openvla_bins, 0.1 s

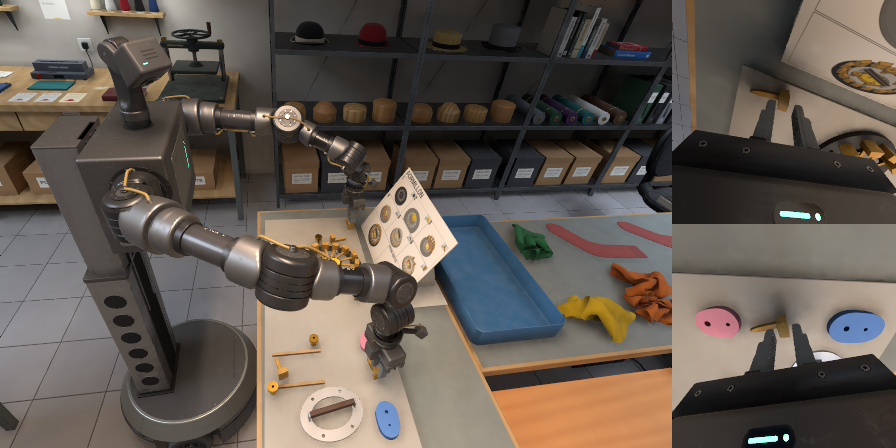R 108 361 934, -7 79 61, 41 58 -71, 24. L 59 -24 1410, -7 79 61, 30 60 -74, 24. Base. Camera 904, 7 -79 -61

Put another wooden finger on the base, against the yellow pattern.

128 131 130 128 128 128 55 128 128 128 128 128 128 55 128 128 128
